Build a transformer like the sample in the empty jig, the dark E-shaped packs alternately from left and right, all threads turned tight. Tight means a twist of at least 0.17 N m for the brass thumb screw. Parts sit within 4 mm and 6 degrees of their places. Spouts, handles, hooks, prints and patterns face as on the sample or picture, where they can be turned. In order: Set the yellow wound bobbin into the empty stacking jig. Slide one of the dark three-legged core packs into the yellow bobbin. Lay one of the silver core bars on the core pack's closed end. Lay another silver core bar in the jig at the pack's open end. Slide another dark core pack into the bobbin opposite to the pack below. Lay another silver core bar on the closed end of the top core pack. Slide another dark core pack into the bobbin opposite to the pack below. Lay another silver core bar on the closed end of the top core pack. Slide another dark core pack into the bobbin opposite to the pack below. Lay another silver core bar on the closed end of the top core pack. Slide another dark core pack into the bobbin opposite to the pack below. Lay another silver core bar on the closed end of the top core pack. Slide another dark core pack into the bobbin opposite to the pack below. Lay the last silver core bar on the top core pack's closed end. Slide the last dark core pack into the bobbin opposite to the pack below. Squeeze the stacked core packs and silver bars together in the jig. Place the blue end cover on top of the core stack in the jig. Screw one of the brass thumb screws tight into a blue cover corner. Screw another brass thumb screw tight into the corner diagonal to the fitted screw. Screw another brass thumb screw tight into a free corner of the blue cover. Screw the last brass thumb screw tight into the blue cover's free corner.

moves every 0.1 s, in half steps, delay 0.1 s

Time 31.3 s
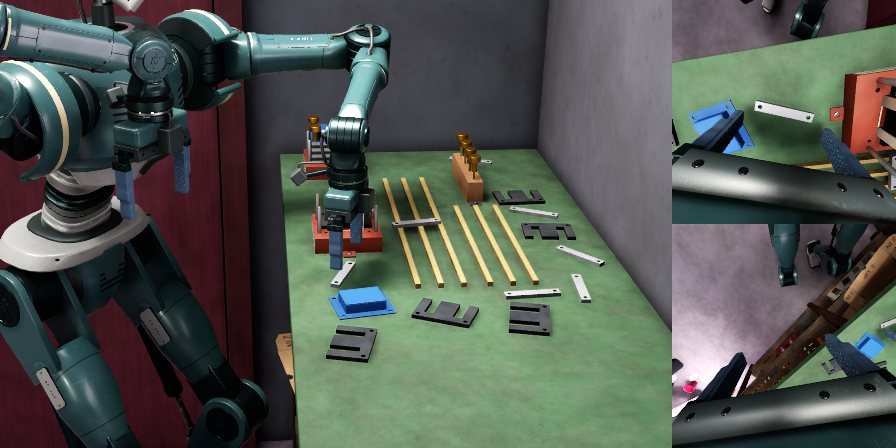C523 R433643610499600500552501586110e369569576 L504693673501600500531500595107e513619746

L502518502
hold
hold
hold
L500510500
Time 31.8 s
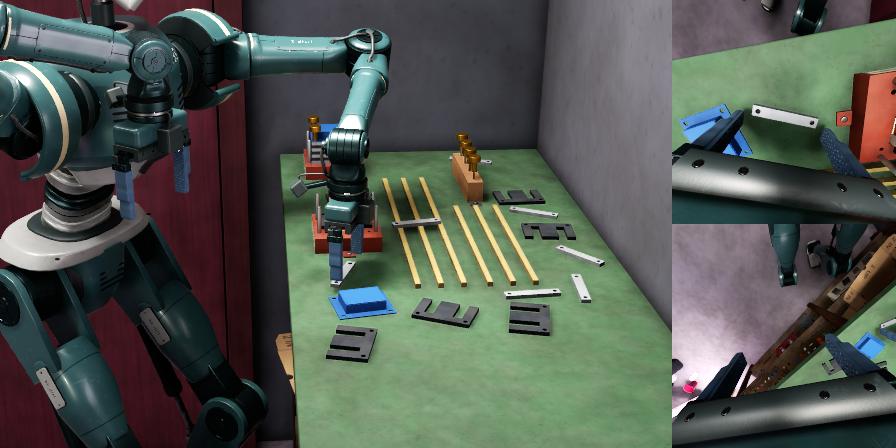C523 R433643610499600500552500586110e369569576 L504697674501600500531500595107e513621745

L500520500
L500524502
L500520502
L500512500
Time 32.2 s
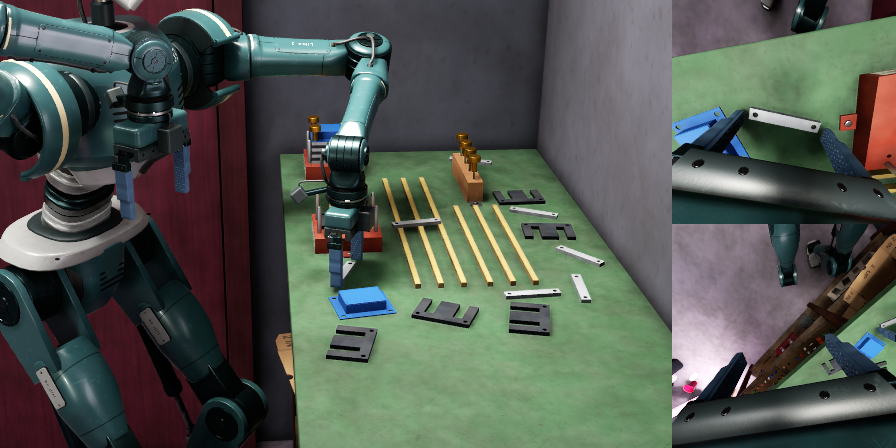C523 R433643610499600500552500586110e369569576 L504701674501600500531500595107e513623745

L500504500500500498476
L500500500
hold
hold
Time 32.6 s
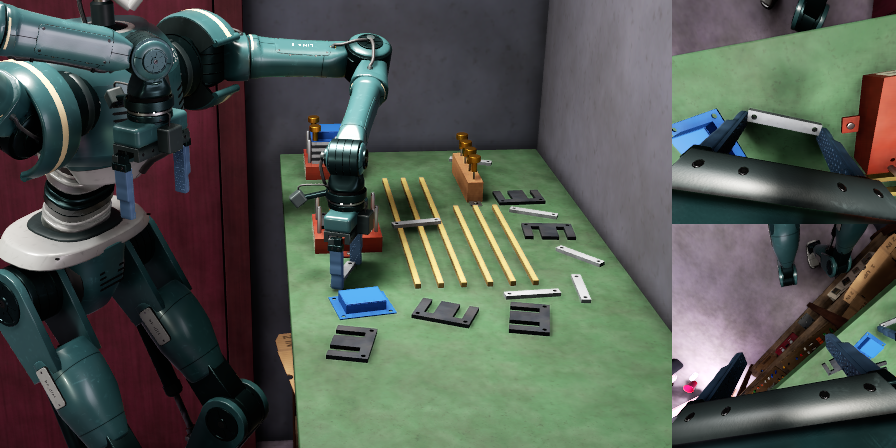C523 R433643610499600500552500586110e369569576 L504702674502600500531500595096e513623744

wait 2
L500496500
L500482500
L500462500
L502438500
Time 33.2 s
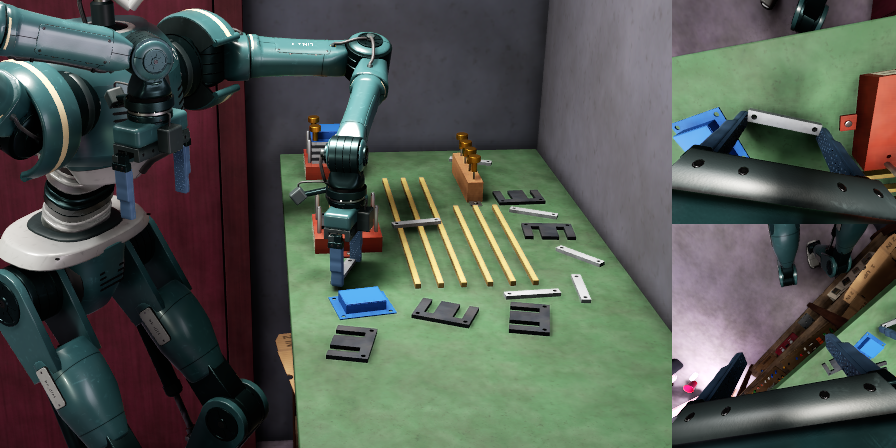C523 R433643610499600500552500586110e369569576 L504699674502600500531500595095e513623745

L502420502500498500500
L499412516500484500500
L499416534500466500500
L499432559500444502500e480468562
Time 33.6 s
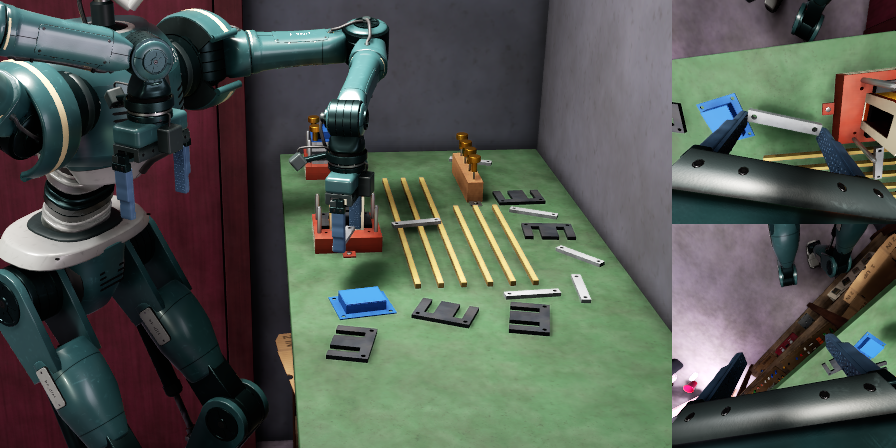C523 R433643610499600500552500586110e369569576 L504683676502600500523500597095e513616748

L498450577500426502500
L498474589500414502500
L497490595502408500500
L499500597502404500500
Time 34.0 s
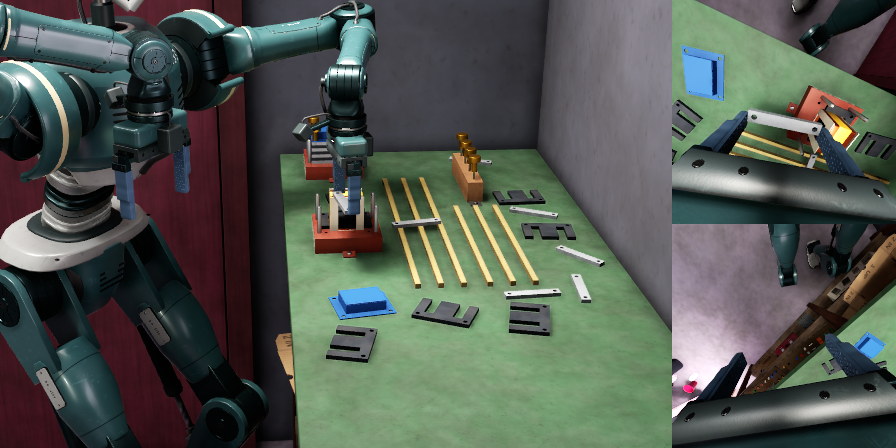C523 R433643610499600500552500586110e369569576 L504674693501600499468501595095e507612765

L499500599500404500500
L499500599500404500500
L497500597500404500500
L498500591500410500500
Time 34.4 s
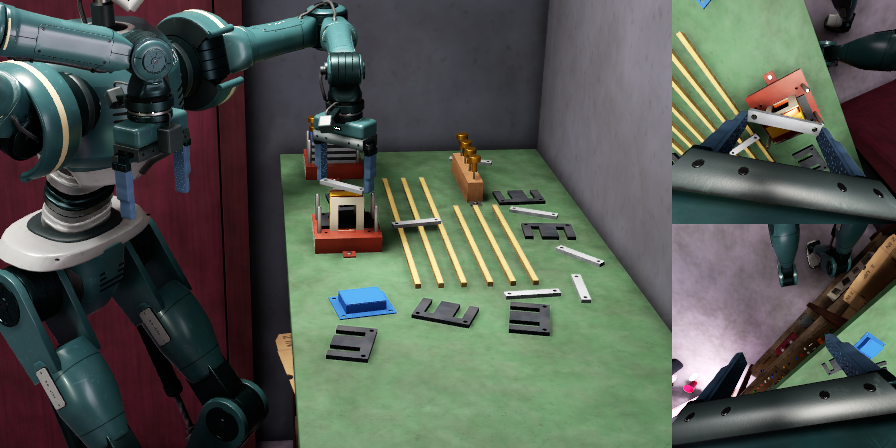C523 R433643610499600500552500586110e369569576 L503674713501600500414501552095e494616785

L497502583502418500500
L498516566502436502500
L501534547500454500500
L500558524500474500500
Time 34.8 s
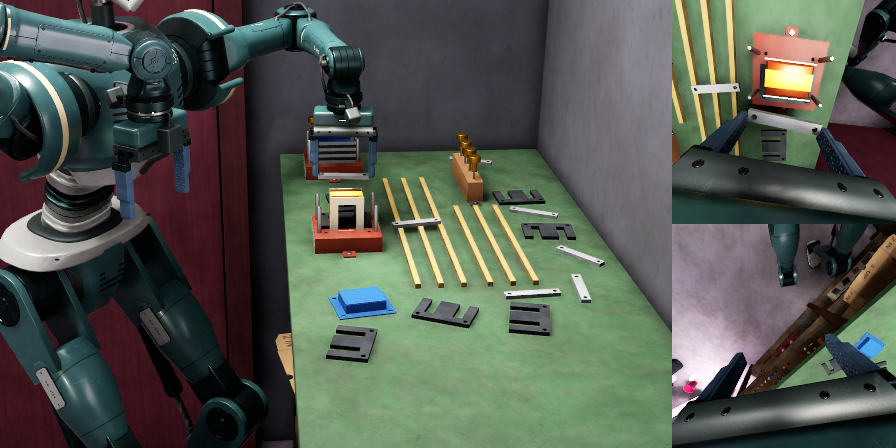C523 R433643610499600500552500586110e369569576 L503678730501600501400501497095e475621800

L499570508
L501564496
L501546492
L501524492
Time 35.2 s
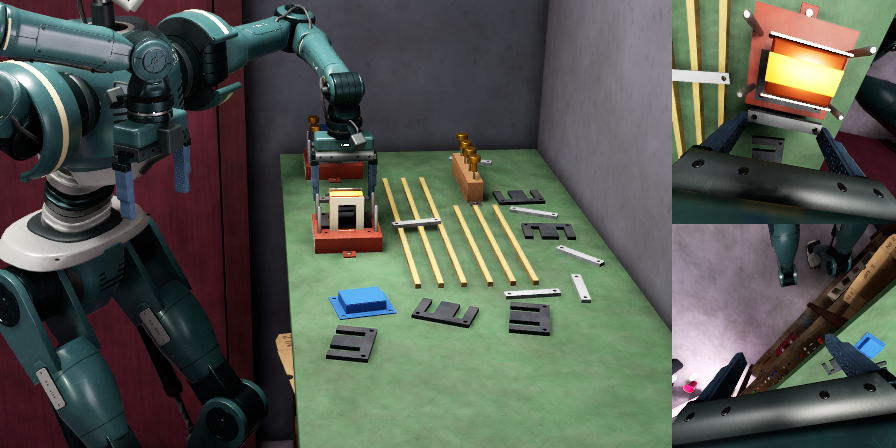C523 R433643610499600500552500586110e369569576 L503690731500600501400500492095e476621800

L499508494
L501500496
hold
hold
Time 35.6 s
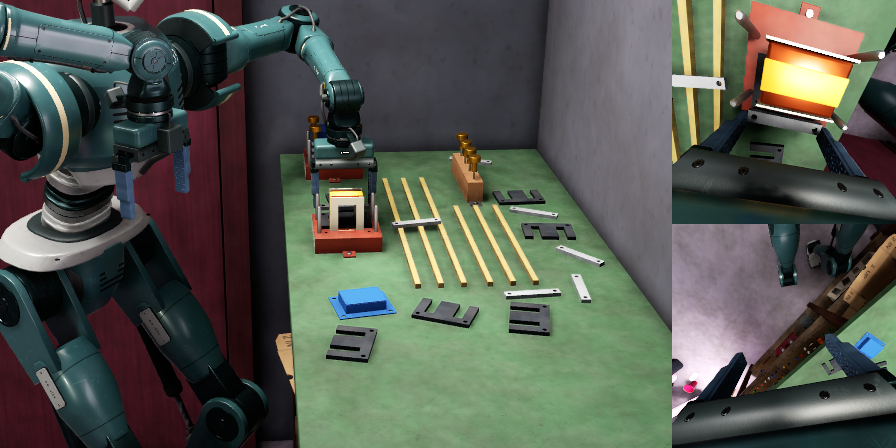C523 R433643610499600500552500586110e369569576 L503692730500600501400501493095e478621798

hold
L499502494
L500504488
L501504484
L501502482
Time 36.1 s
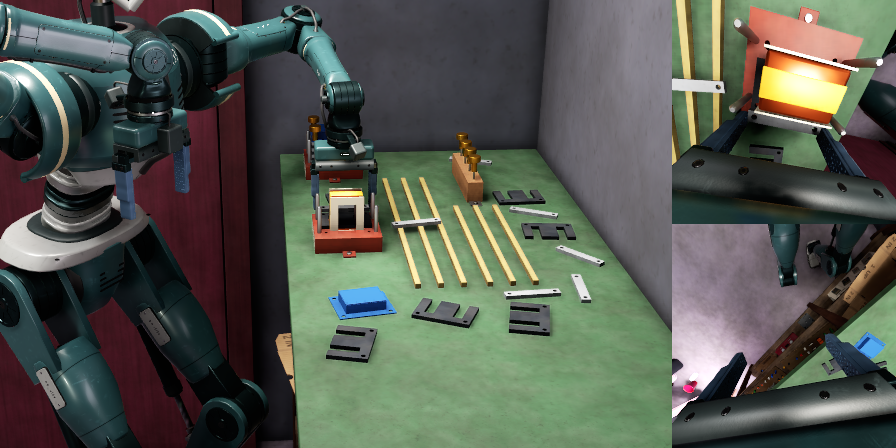C523 R433643610499600500552500586110e369569576 L503692728500600501400501493095e480621797

L500502486
L501502492
hold
hold
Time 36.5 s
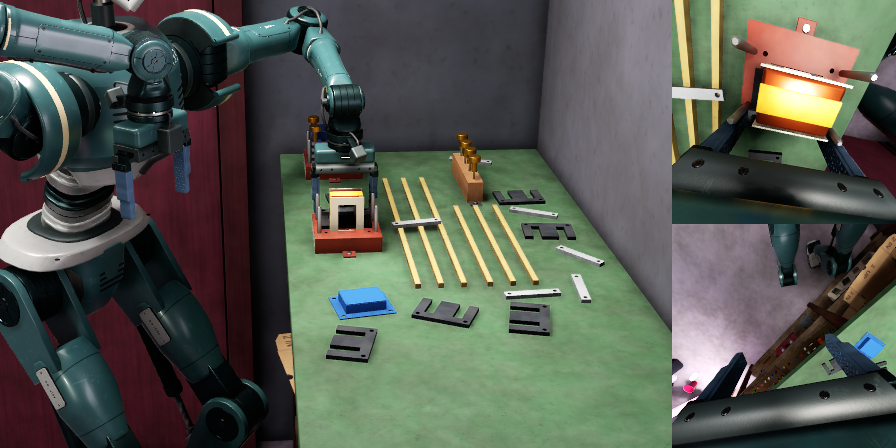C523 R433643610499600500552500586110e369569576 L503693726500600501400500493095e482621796

L500500500500500500511
hold
hold
hold
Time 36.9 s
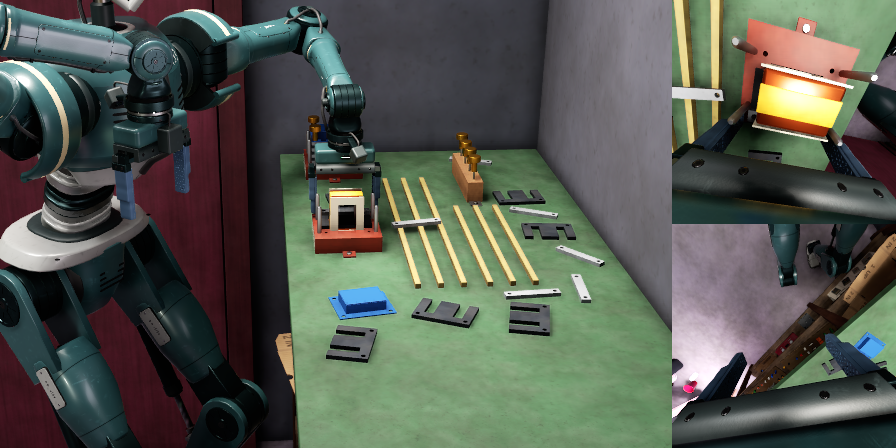C523 R433643610499600500552500586110e369569576 L503693726500600501400500493106e482621795

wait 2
L500498500
L500486502
L499472506
L500456512
L501444516500498500500
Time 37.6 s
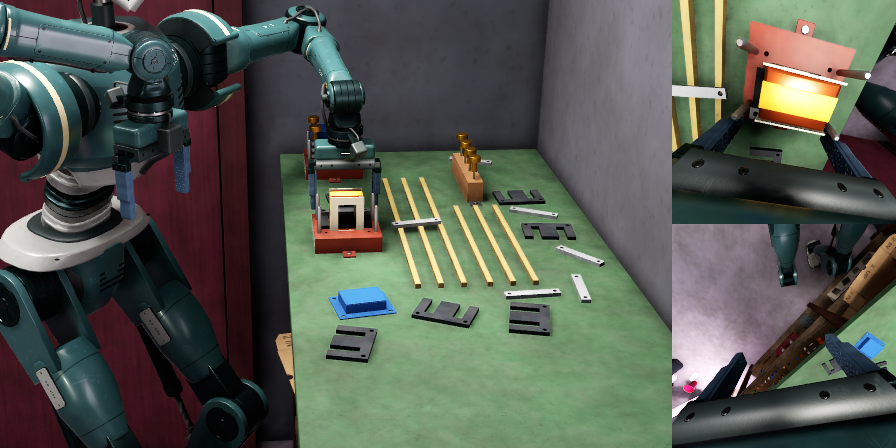C523 R433643610499600500552500586110e369569576 L503690726500600501400500493106e481621796

L513448520500484500500
L527464524500468500500
L546482531500446500500
L559494538500428500500
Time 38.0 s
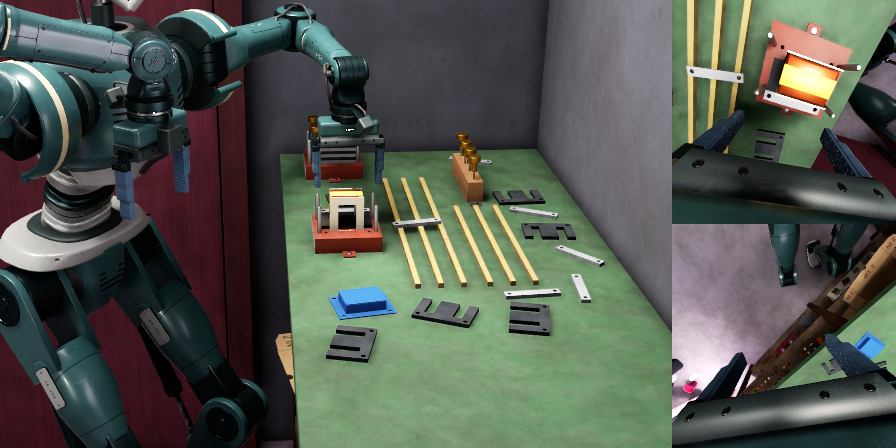C523 R433643610499600500552500586110e369569576 L506680730500600500402501481106e476620799

L568500541500416500500
L574500544500410500500
L578500547500408500500
L578502547500408500500
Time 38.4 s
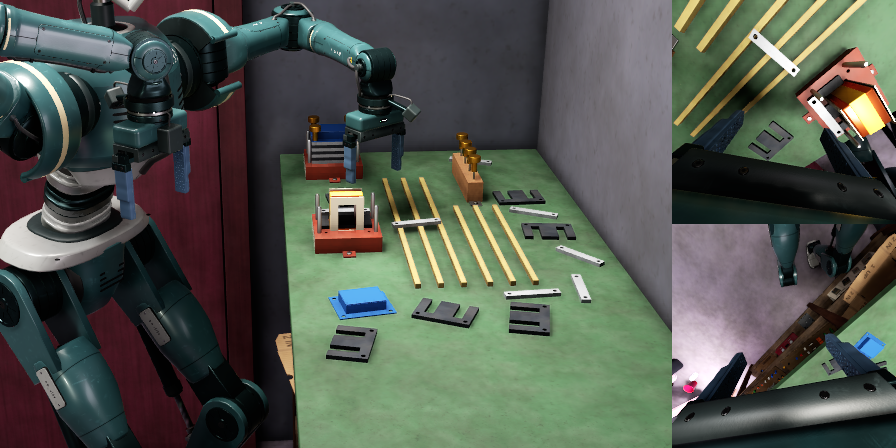C523 R433643610499600500552500586110e369569576 L519679739500600500428500430106e476620800

L572510542502412500500
L565520537502422500500
L552532530500438498500
L537542524500456498500
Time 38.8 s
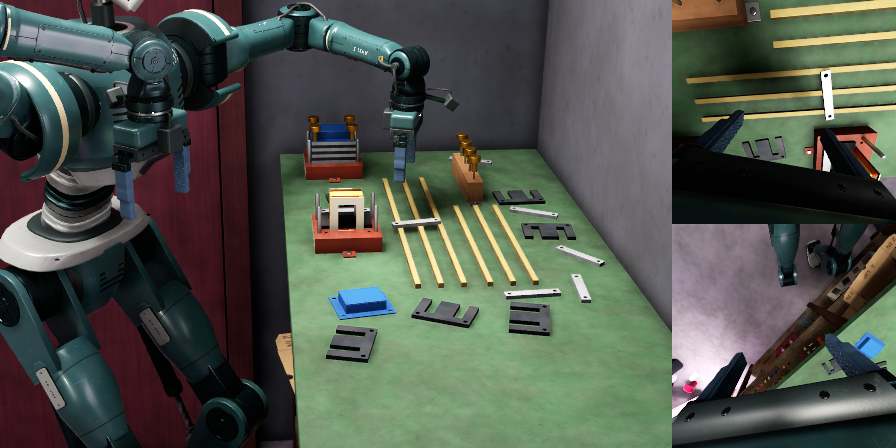C523 R433643610499600500552500586110e369569576 L535681748499600500484500401106e479620797

L518538513500476498500
L506528503
hold
L500504500
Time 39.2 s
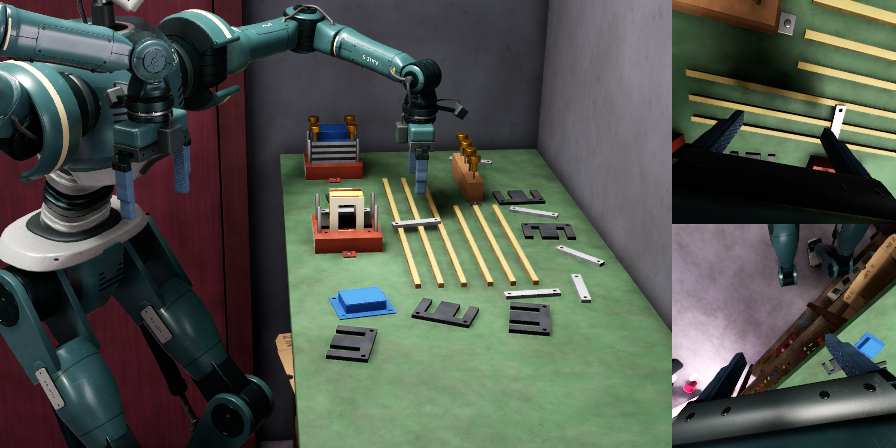C523 R433643610499600500552500586110e369569576 L540688751500600500505500400106e481620796

hold
hold
B499502496
B496507485
B491514469
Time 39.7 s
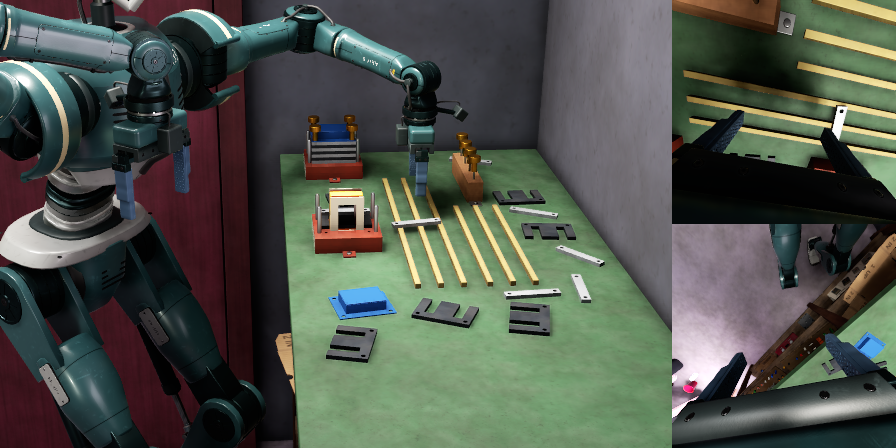C523 R433643610499600500552500585110e368569577 L540689751500600500505500400106e481620796

B487521453
B484528441
B482532433
B481533429
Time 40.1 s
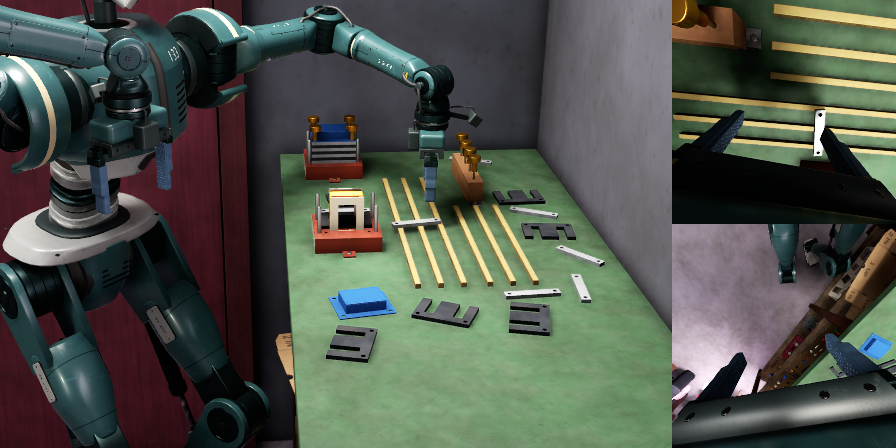C523 R423643615499600500562500578110e355569590 L546689742500600500492500400106e494620794

B482532430
B484530436
B486525445
B489519457
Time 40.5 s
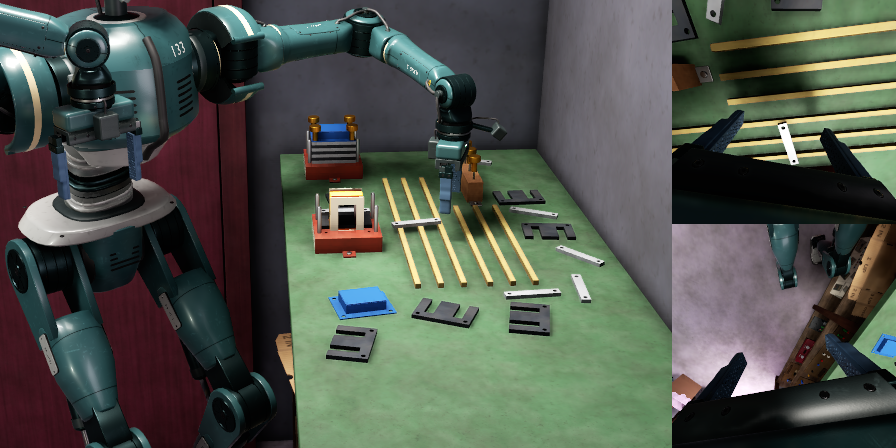C523 R408643627500600500577500564110e336569616 L555689727500600500472500404106e514620788

B493512473
hold
hold
hold
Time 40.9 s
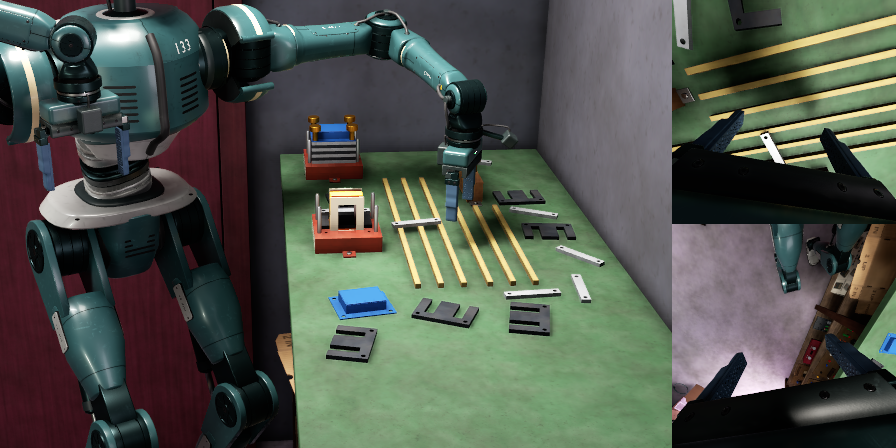C523 R403643633499600500582501557110e331569629 L558689719500600500464500407106e523620784

hold
hold
hold
L502500501500498500500
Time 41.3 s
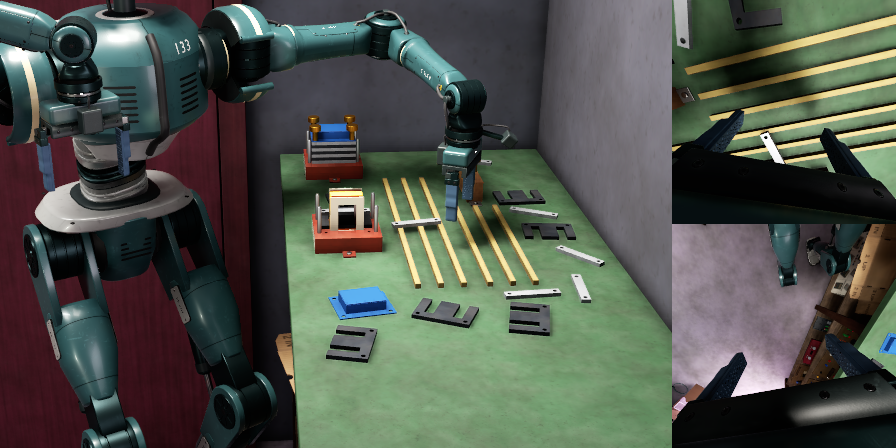C523 R403643633499600500582500557110e331569628 L558689719500600500464500407106e522620784

L515500510500484500500
L531500523500466500500
L550500534500446500500
L566500545500430500500
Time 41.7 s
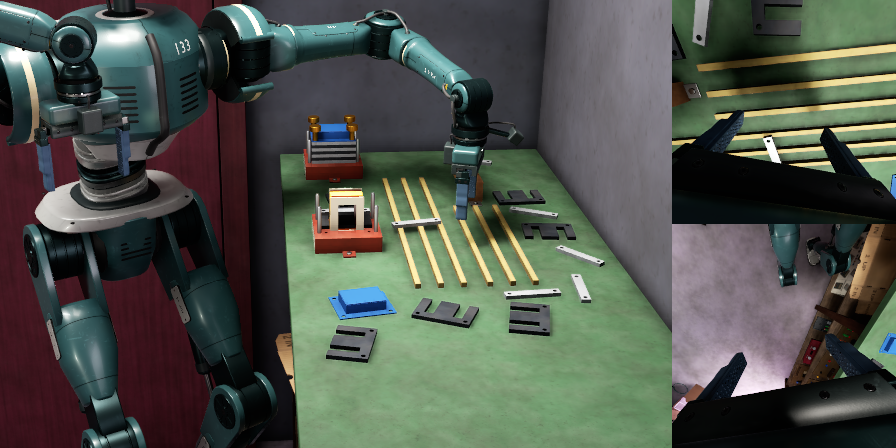C523 R403643633499600500582500557110e331569628 L562689722500600500480500402106e522620784

L578500554500418500500
L586500558500410500500
L586500560502408499500
L586500560502410499500
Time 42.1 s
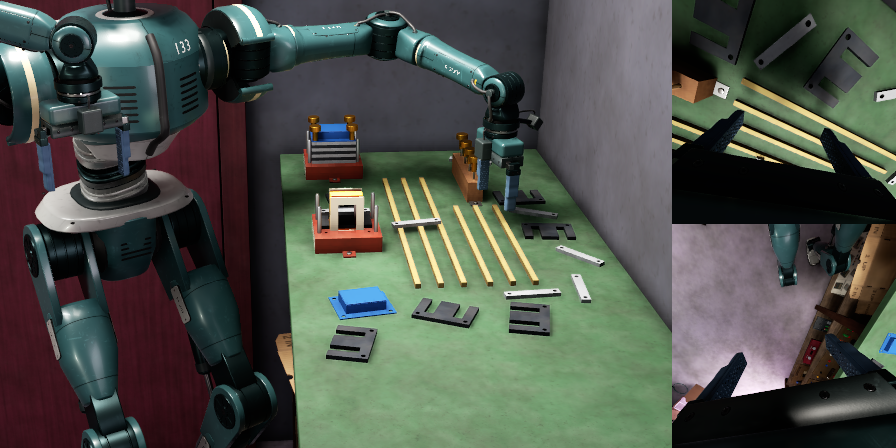C523 R403643633499600500582500557110e331569628 L579689734499600500541500409106e523621783

L581500555500416500500
L574502551500422500500
L559516542502436499500
L543530528501454498500
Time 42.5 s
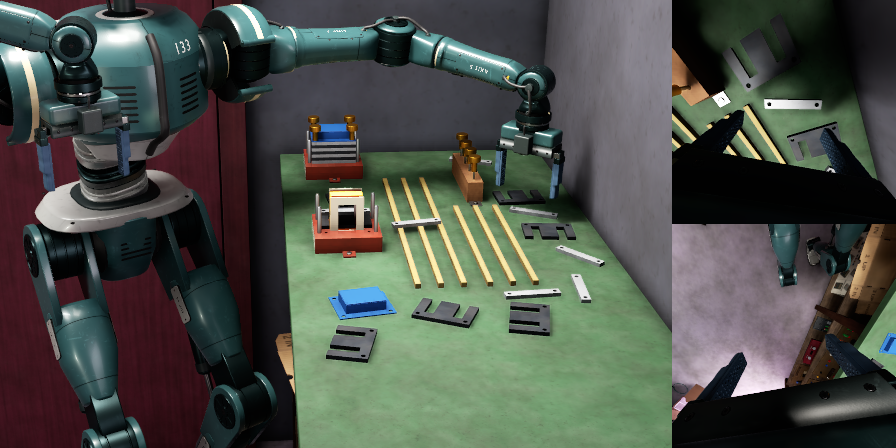C523 R403643633499600500582500557110e331569628 L595689745499600499585501448106e527622775

L523538515501478498500
L508536506
L501524502500500500500
hold
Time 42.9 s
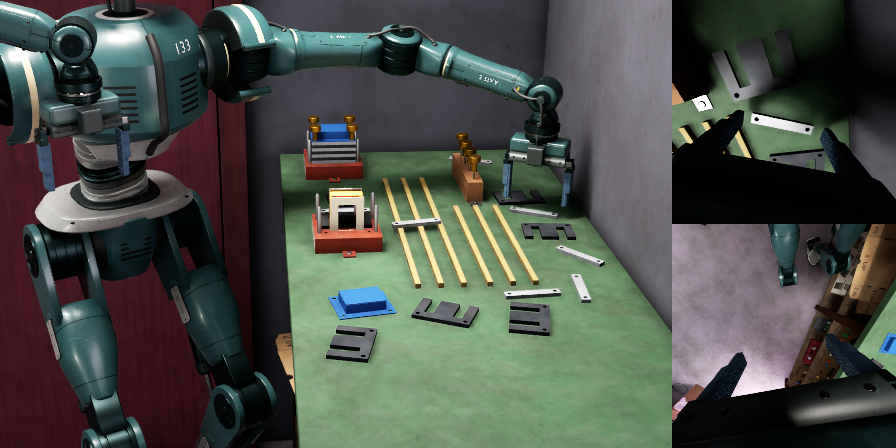C523 R403643633499600500582500557110e331569628 L599696748499600500592501461106e529625769

hold
hold
L499508498
L499518496498500501500
L499524496
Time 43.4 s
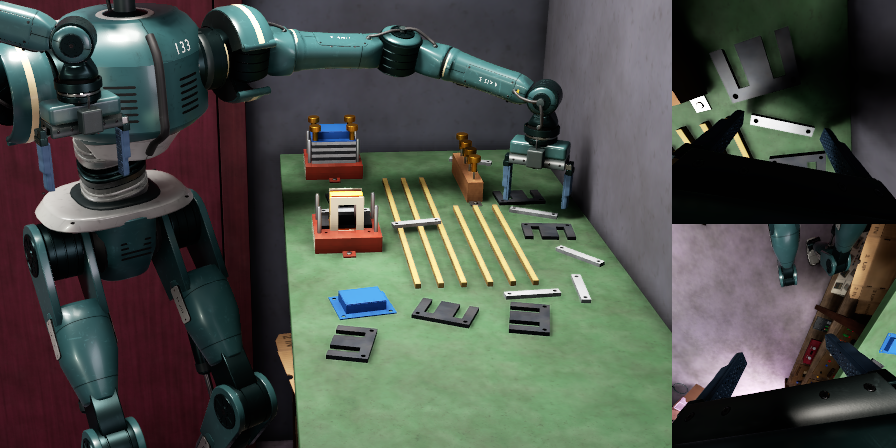C523 R403643633499600500582500557110e331569628 L599697748499600500592500461106e529625769

L499522498
L500512500
L500504500500500500476
hold
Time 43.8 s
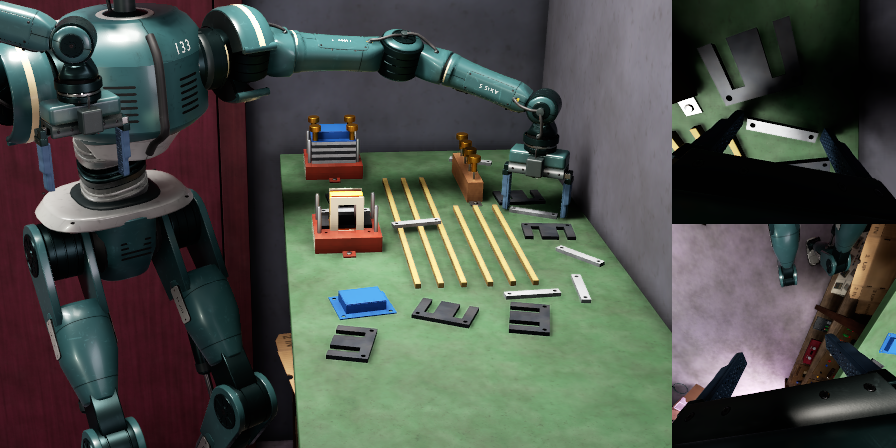C523 R403643633499600500582500557110e331569628 L599702747499600499592500461106e530627767

hold
hold
hold
hold
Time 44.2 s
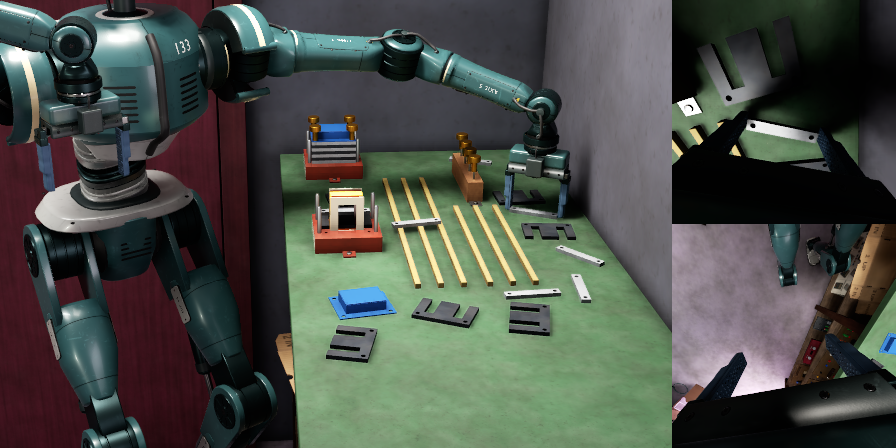C523 R403643633499600500582500557110e331569628 L599702747499600499592500461095e530627767

L500498500
L500484500
L498464499500502500500
L483440492500514500500
L466424482500528500500
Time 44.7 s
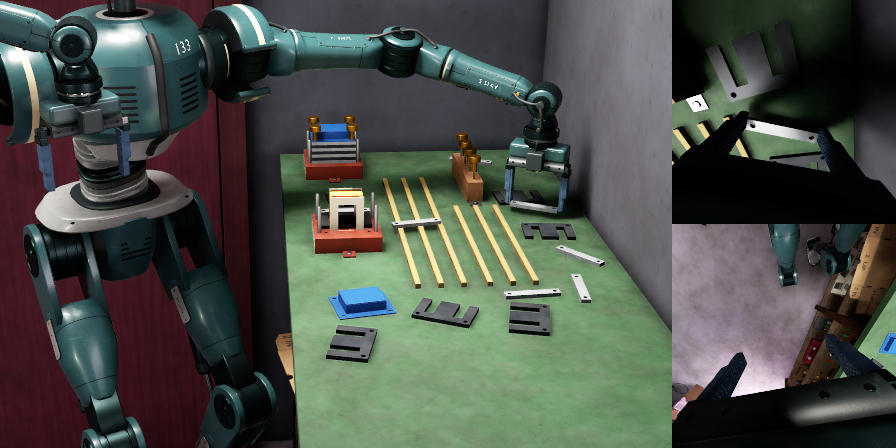C523 R403643633499600500582500557110e331569628 L598697747499600499591501459095e529625769

L447418471500544500500
L428420461500558500500
L415434454500568500500
L409452452501572502500
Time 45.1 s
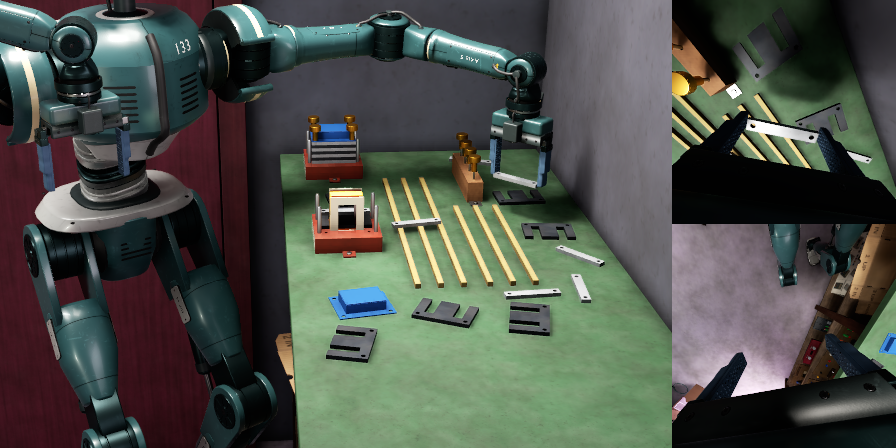C523 R403643633499600500582501557110e331569628 L586680740500600500572500431095e524620780

L406476449501576502500
L406492449501578502500
L405502447501578502500
L405502447501578502500
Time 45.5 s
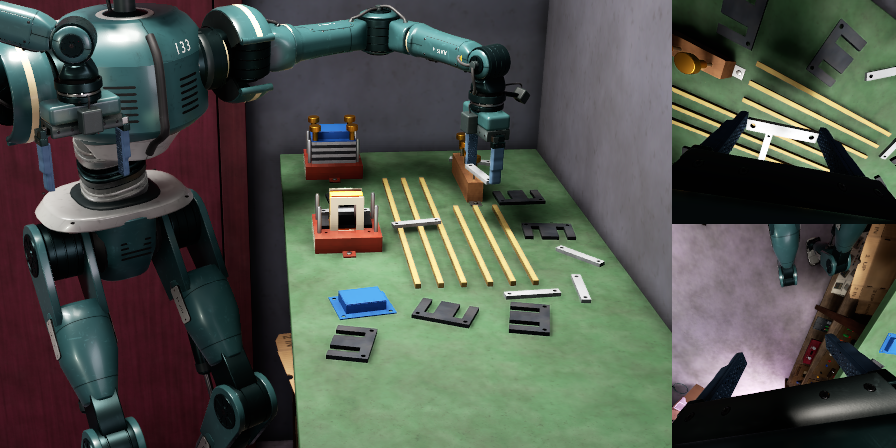C523 R403643633499600500582501557110e331569628 L567675730500600501525501403095e520619788

L403502447499578502500
L404502449499576502500
L406502449501576502500
L408502448501576502500
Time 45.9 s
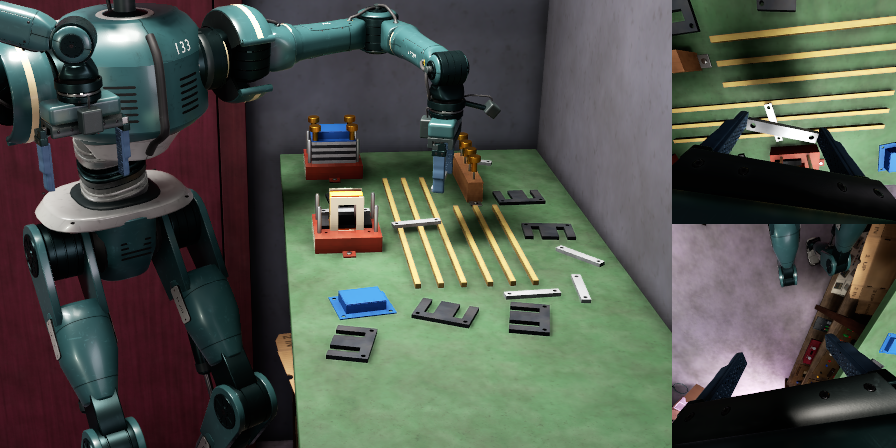C523 R403643633499600500582501557110e331569628 L547676719500600501469501405095e519619789

L408500448500576500500
L406500450498576501500
L406500450501576502500
Re500500500 L408500448501574502500e527498447
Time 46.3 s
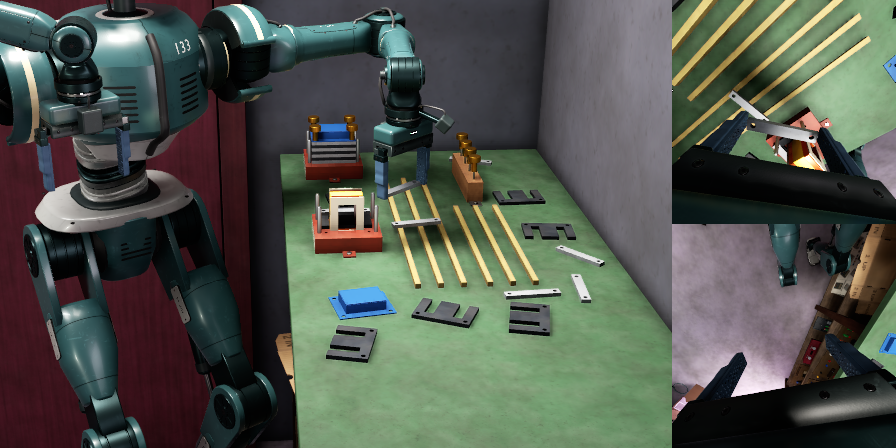C523 R403643633499600500582501557110e331569628 L527676708501600501423501436095e523620784

L412500451500570500500
L422502457498564501500
L435518468501552502500
L456534476501536502500
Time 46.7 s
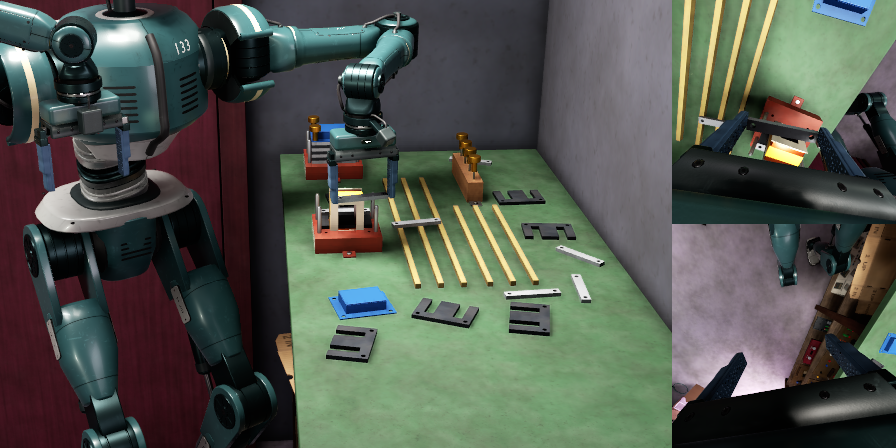C523 R403643633499600500582500557110e331569628 L510676698501600501402501481095e528619772

L476558488501520502500
L491572496498506501500
L499564502
L502546506
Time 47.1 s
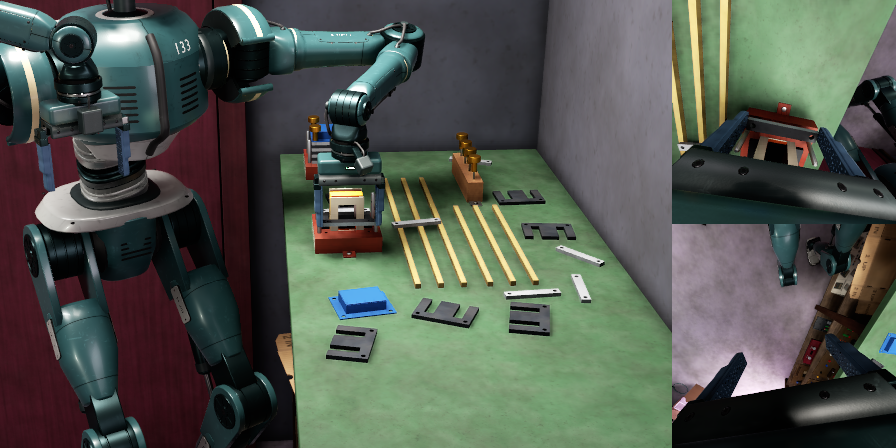C523 R403643633499600500582501557110e331569628 L505689696501600501400501493095e531622765

L500524508
L500508508
hold
hold
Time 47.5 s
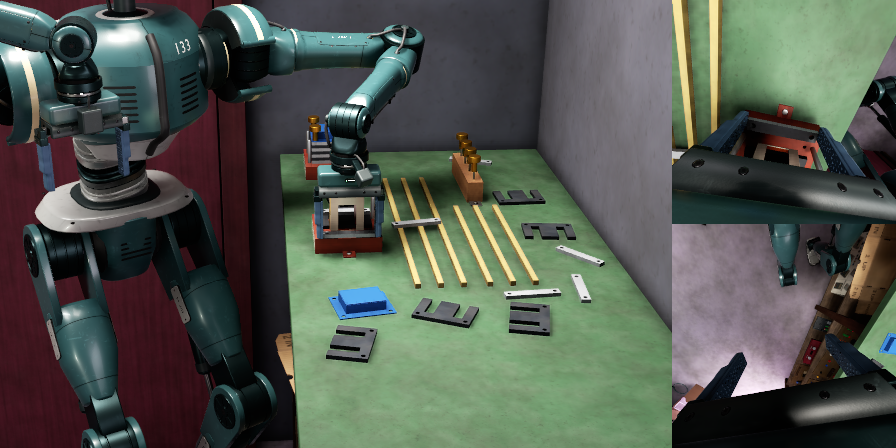C523 R403643633499600500582500557110e331569628 L505693698501600500400501493095e530624766

hold
L500500506502500501500
L499502513504500501500
L500502516
L498500517
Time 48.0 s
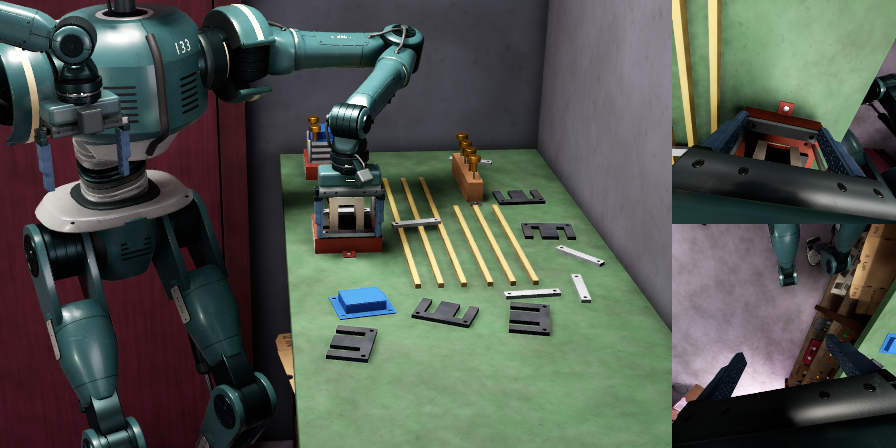C523 R403643633499600500582500557110e331569628 L505694699501600502400501493095e530624767

L500500515
L500502508
hold
hold
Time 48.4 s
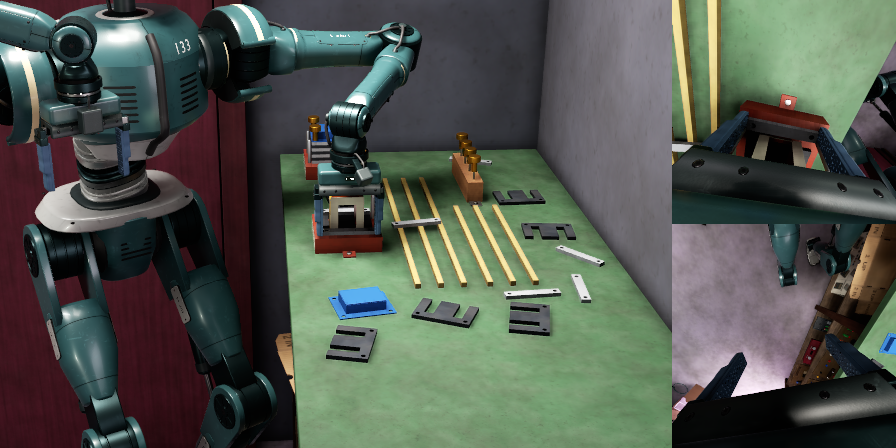C523 R403643633499600500582500557110e331569628 L505694702501600502400501493095e529624770

hold
L500500500500500500511
hold
hold
hold
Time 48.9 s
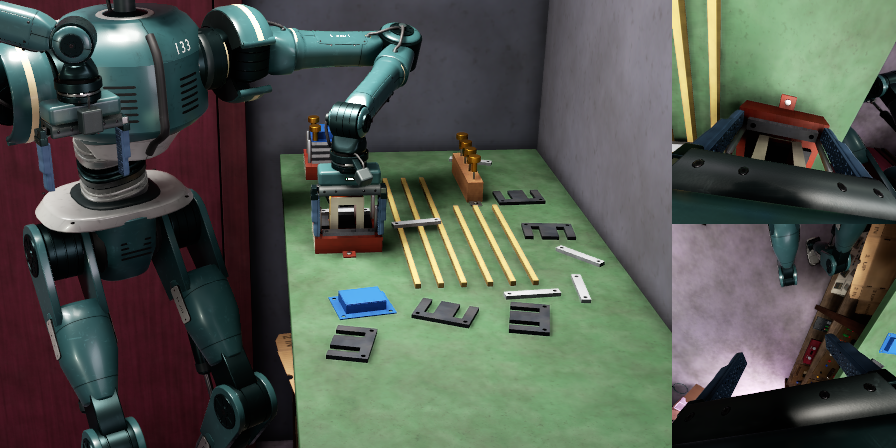C523 R403643633499600500582500557110e331569628 L505694702501600502400501493106e529624770

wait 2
L499492498
L500476494
L501454489
L500432484e506480490
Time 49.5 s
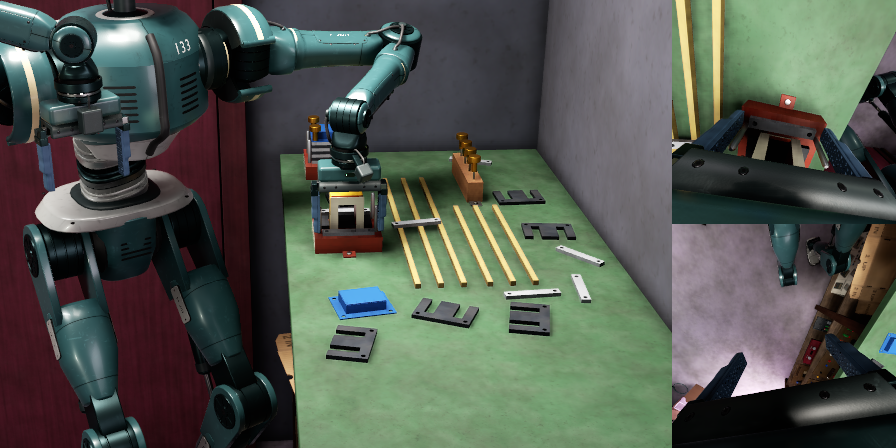C523 R403643633499600500582500557110e331569628 L505691701501600502400501493106e529623770

L511430487500490500500
L530442494500474500500
L552466509500454500500
L574484520500436500500
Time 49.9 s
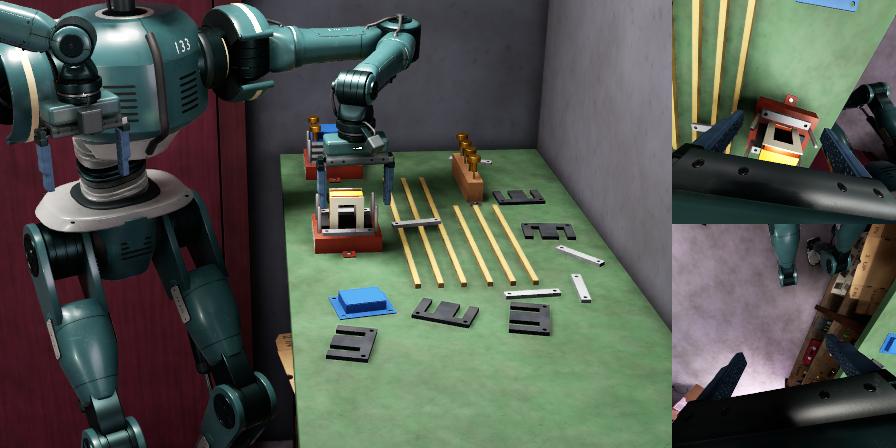C523 R403643633499600500582500557110e331568628 L509677699500600502402501480106e529620769

L591498530500420500500
L602500533500410500500
L607500536500404500500
L607500536500404500500
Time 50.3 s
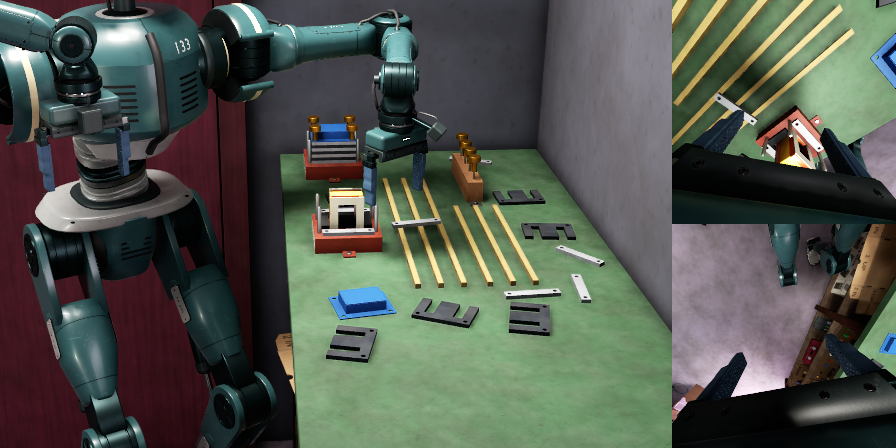C523 R403643633499600500582500557110e331569628 L529676705499600501430500428106e526619778

L607502536499404498500
L607500536501404498500
L607500536502404499500
L607500536500404500500
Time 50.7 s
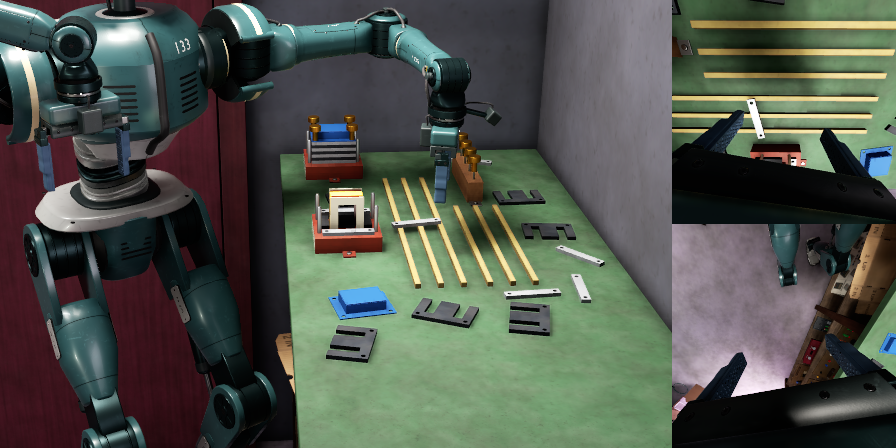C523 R403643633499600500582500557110e331568628 L551676713498600501494501400106e523619782

L609500535499404498500
L609500535501404498500
L609508535501404498500
Re501500502 L606520534501404498500e521500455
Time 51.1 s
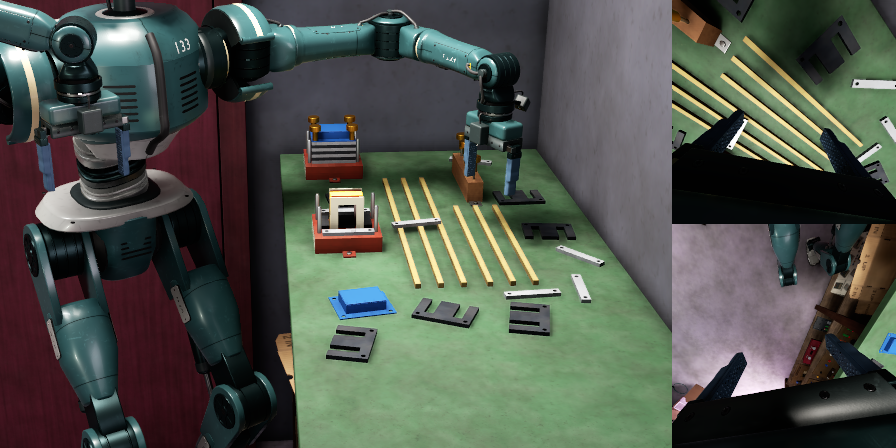C523 R403643633499600500582500557110e331568628 L574677721498600499560501420106e525620779

L604536532501406498500e524502444
L599550530501414498500e524508434
L584564527501426498500
L563566520499444498500
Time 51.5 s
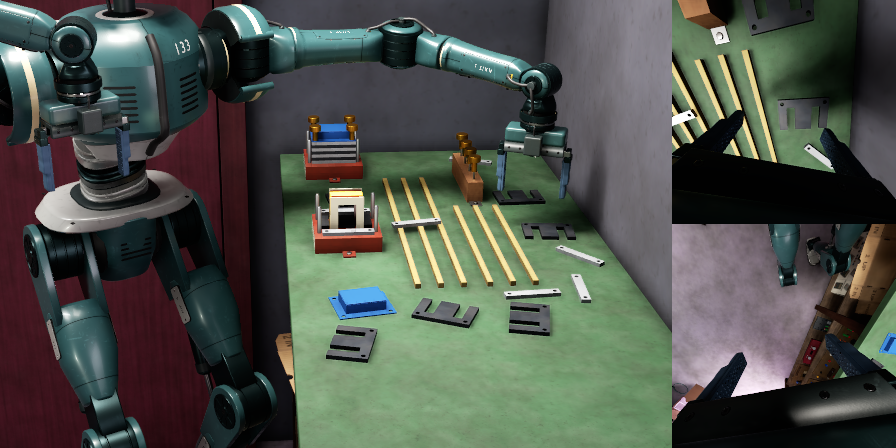C523 R403643633499600500582500557110e331569629 L595685728499600499597501474106e530621767

L539560513499464498500
L518546504
L506528498
L501512498
